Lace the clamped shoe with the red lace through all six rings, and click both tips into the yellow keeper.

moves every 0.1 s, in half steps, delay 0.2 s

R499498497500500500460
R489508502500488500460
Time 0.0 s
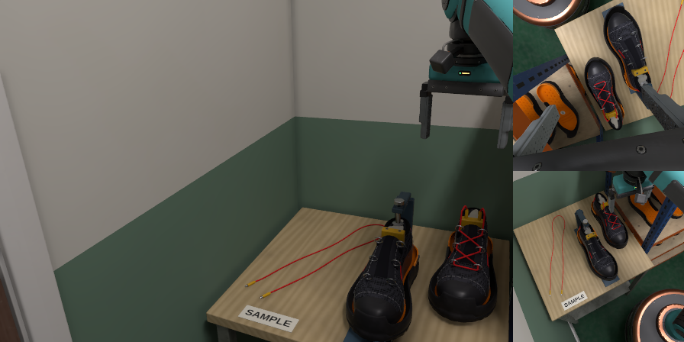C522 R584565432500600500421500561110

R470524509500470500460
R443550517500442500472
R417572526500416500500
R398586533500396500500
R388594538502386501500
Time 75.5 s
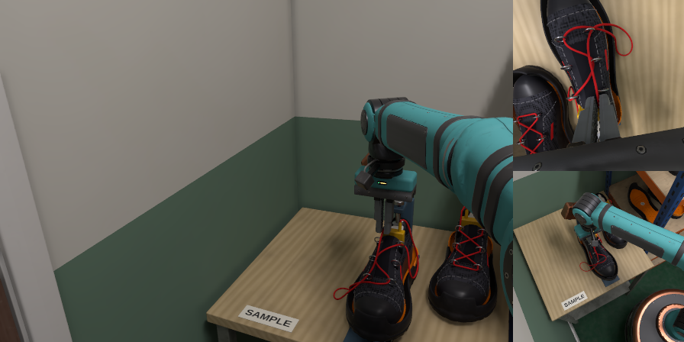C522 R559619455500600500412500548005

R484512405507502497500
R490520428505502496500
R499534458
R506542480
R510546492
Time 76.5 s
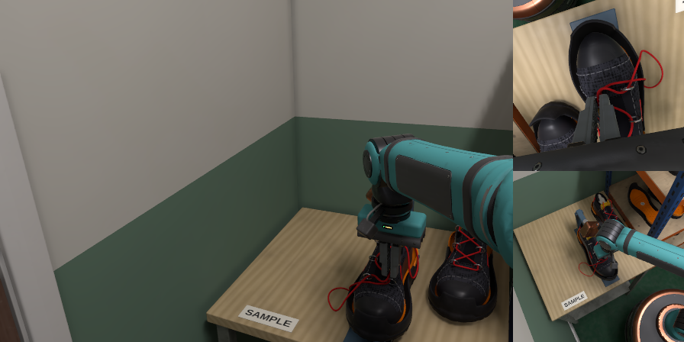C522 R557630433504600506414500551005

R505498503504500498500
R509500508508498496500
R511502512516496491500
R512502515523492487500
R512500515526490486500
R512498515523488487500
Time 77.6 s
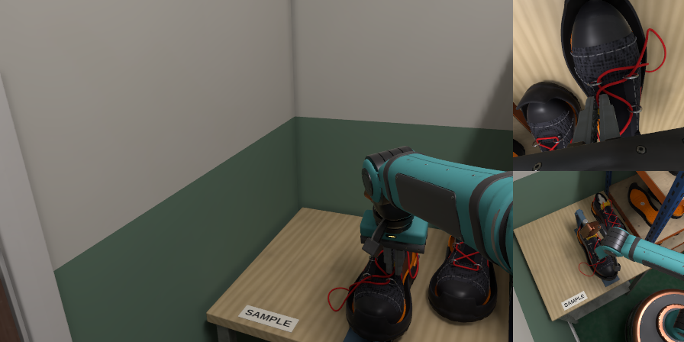C522 R561631438513596526410500543005

R501496498500500500510
R501496498500500500507
hold
hold
hold
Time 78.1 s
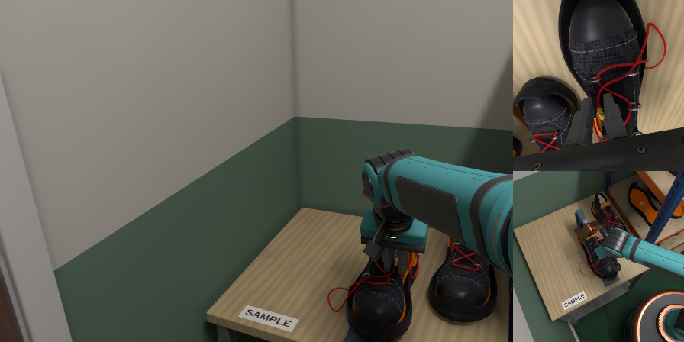C522 R561631439514595529409500542013

R499488494
R497478491
R495468487
R496466488
R504472505501504498500
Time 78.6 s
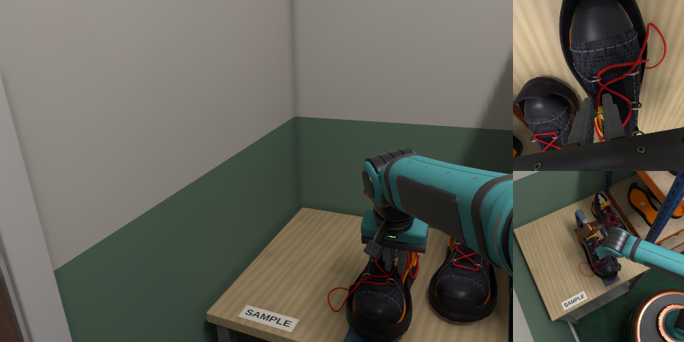C522 R561630439514595529409500542012

R512478522501506498503
R516488533503508499500
R516496530503508499500
R512500518
hold
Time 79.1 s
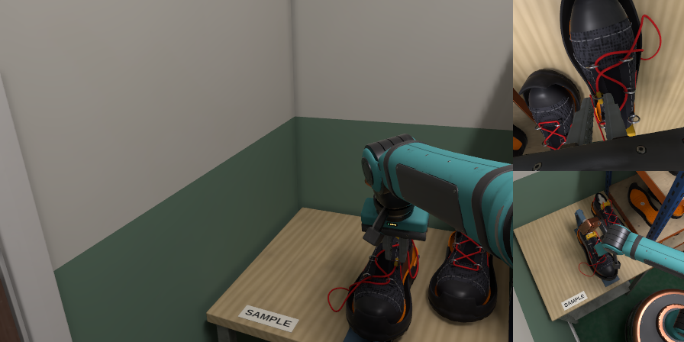C522 R562625441515594529410500544015

hold
hold
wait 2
R500504500507494512497
R499510502513488523500
R501514503517484528500
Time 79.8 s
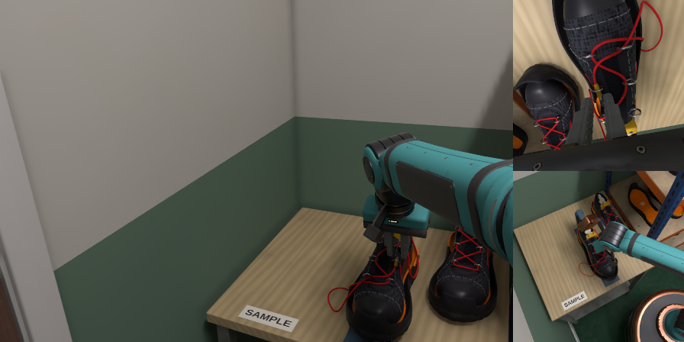C522 R563625443516594530411500547015

R502514504515486524500
R501514503510492517500
R501512503
hold
hold
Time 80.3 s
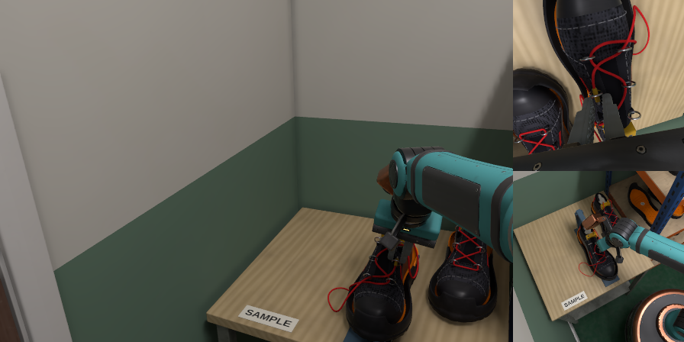C522 R563628444498592539409482538012

hold
R499498497500498500488
hold
hold
hold
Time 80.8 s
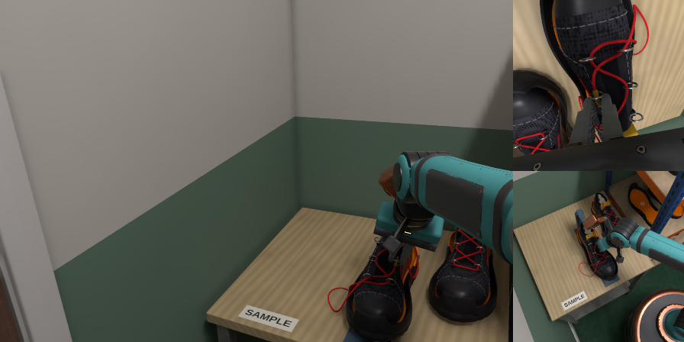C522 R564630445497592539409481538006

hold
R498492506503502499500
R501484510506502499500
R499472512503506492500
R500464507496506488500
